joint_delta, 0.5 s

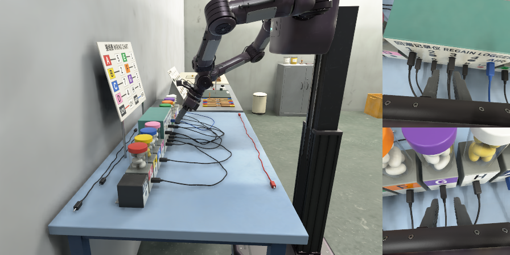R joints 13 50 -40 87 -23 -36 -106, 543 -324 72, 55 -3 -84, -4 -100 0, 28. L joints 81 7 -123 83 -48 -37 -13, 540 13 126, 54 3 -84, 5 -100 0, 25. Torso joints 916. Base. Camera 407 1150 462, 6 -95 -31, -100 -6 0

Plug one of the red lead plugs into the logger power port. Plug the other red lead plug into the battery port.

R359579539635579382667500 L440560549615280387814503 B500500500
